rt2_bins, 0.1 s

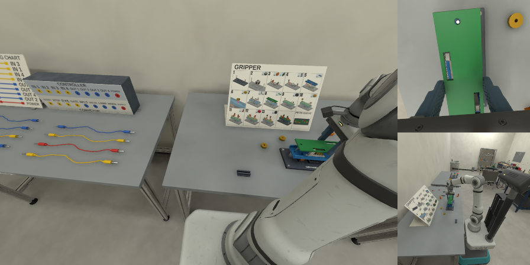R 366 -290 108, 1 0 -100, 100 -2 1, 55. Base. Camera 3 156 524, 68 6 -73, 8 -100 0

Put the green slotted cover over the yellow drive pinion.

0 128 128 125 128 128 128 153 128 128 128
